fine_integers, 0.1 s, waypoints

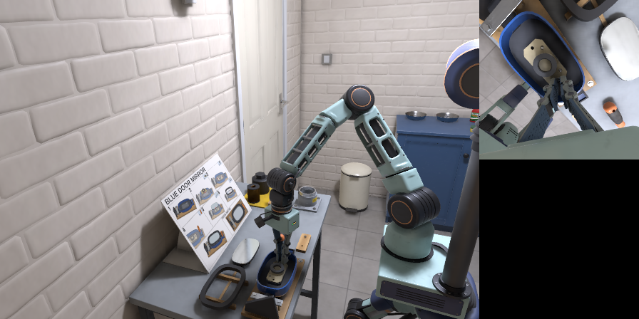R 391 147 871, 0 1 -100, 94 -35 -1, 7. Base. Camera 107 967 1601, 42 -82 -40, -90 -43 -6
39084,14730,87083,-25786,-17810,8,715,0,0,0

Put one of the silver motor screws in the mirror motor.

38550,14918,86883,-30128,-8857,17,0,1,0,0
